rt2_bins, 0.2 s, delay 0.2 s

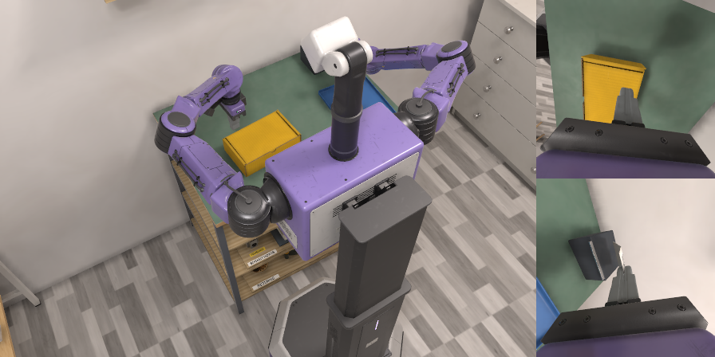R 679 -449 164, 94 -4 -34, 34 -2 94, 0. L 560 49 152, 0 0 -100, 100 3 0, 0. Base. Camera -555 497 1475, 53 -26 -81, -51 -86 -6

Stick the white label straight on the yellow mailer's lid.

0 128 128 129 128 128 128 255 128 129 129 128 128 128 255 128 128 128
